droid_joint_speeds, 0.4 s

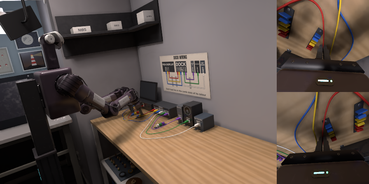R joints 42 -9 -32 56 -19 -82 77, 641 24 29, 30 -6 -95, 43 90 8, 3. L joints 31 0 -10 70 10 -88 24, 648 185 26, 22 5 -97, -41 91 -5, 2. Torso joints 787. Base. Camera -169 -1217 554, 53 82 -22, 81 -57 -15

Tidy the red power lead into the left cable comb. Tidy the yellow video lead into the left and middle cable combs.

[0.01, 0.00, 0.03, 0.04, -0.01, -0.06, -0.01, 1.00, 0.03, 0.01, 0.00, 0.02, 0.00, -0.07, 0.00, 1.00, 0.000, 0.000, 0.000, 0.000]
